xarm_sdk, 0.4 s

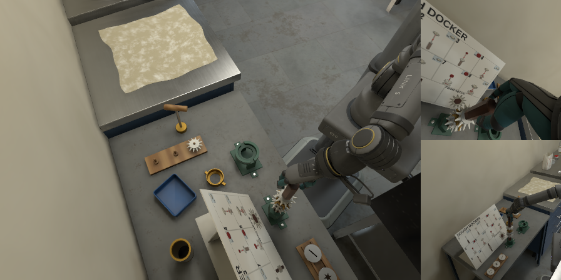R 484 -22 261, -1 1 -100, 68 -73 -2, 22, tips 12 15 105, 13 63 105, 5 36 62. Camera 741 7 888, -29 -37 -88, -72 70 -5
arm.set_servo_cartesian([483.6, -22.2, 261.1, -179.0, 0.0, 43.2])
arm.set_gripper_position(231)
arm.move_thumb(12.3, 15.3, 104.6)
arm.move_index(12.9, 63.1, 105.1)
arm.move_middle(5.0, 36.5, 62.1)

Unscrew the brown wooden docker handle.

arm.set_servo_cartesian([484.9, -23.0, 262.4, -180.1, -0.1, -17.0])
arm.set_gripper_position(230)
arm.move_thumb(12.1, 15.4, 104.5)
arm.move_index(13.0, 63.7, 105.1)
arm.move_middle(5.0, 36.5, 62.3)
